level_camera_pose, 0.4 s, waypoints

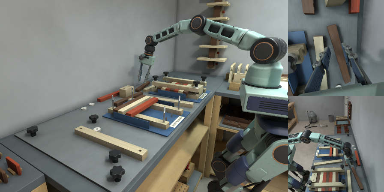R -10 309 1293, -22 97 8, -91 -24 34, 35. Base. Camera 401, 0 32 95, 100 0 0
R498577573478597508409476534035 B500500500

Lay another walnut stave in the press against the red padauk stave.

R497578574477597508409476534035
